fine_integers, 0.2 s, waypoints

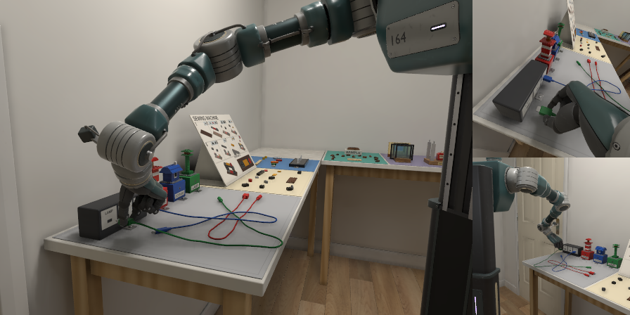R 577 -238 49, 32 -24 -92, -58 -81 0, 6, tips 15 32 124, 16 60 125, 7 45 63, -10 42 56, -22 42 51. Base. Camera 524 428 281, -27 -95 -15, -96 27 1
57655,-23805,4919,28128,-9067,5814,565,1499,3177,12431,1555,6018,12518,693,4468,6320,-1046,4244,5612,-2194,4172,5110,0,0,0

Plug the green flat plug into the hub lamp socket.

58124,-24130,4622,28152,-9021,5823,0,1572,4066,12181,1655,5204,12252,689,4474,6317,-1006,4195,5651,-2144,4153,5105,5,1,0
